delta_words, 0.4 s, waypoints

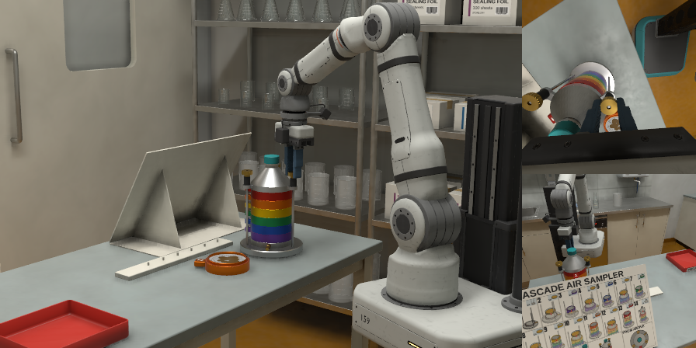R 83 404 1966, 0 100 0, 51 0 -86, 25. Base. Camera 621, 0 20 98, 100 0 0

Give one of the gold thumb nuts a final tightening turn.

R right 0 open 11 B500500500
